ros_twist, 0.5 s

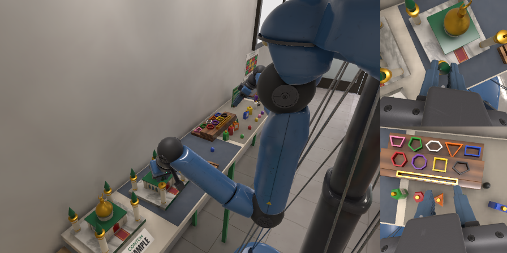R 462 -505 176, 49 11 -86, 28 -96 4, 34. L 439 219 161, 43 -27 -86, -54 -84 -1, 19. Base. Camera -8 714 754, 47 -72 -50, -84 -54 -1

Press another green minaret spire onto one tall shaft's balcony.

right_twist: {linear: {x: -0.010, y: -0.090, z: -0.162}, angular: {x: 0.06, y: 0.03, z: -0.28}}
right_gripper: {position: 0.034}
left_twist: {linear: {x: 0.000, y: 0.000, z: 0.000}, angular: {x: 0.00, y: 0.00, z: 0.00}}
left_gripper: {position: 0.000}
cmd_vel: {linear: {x: 0.000, y: 0.000}, angular: {z: 0.000}}
